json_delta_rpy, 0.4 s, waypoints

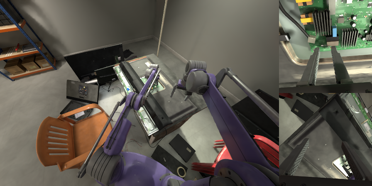R 450 -108 318, 0 0 -100, 0 100 0, 80. L 772 74 60, 18 -18 -97, 71 71 0, 27. Camera 27 23 846, 57 19 -80, 32 -95 0

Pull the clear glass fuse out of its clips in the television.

{"right": {"position": {"x": -0.1, "y": 0.0, "z": 0.1}}, "left": {"position": {"x": 0.2, "y": 0.1, "z": -8.6}, "rotation": {"roll": 0.0, "pitch": -0.1, "yaw": 0.0}}}
